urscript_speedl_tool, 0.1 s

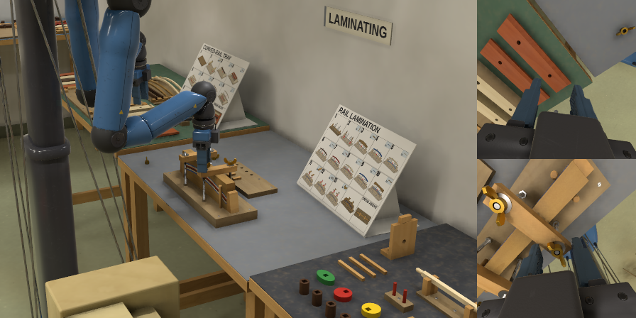R -98 786 1978, 0 100 0, -14 0 -99, 44. L -356 738 2522, 4 99 9, -40 10 -91, 44. Base. Camera 935, 0 36 93, 100 -1 0

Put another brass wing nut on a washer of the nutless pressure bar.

speedl(in_tool([0.001, 0.006, -0.043, 0.00, 0.00, 0.00]), a=5) # right
rq_move(135) # right
speedl(in_tool([0.035, 0.003, 0.015, -0.04, 0.01, -0.05]), a=5) # left
rq_move(135) # left
set_base([0.000, 0.000, 0.00])
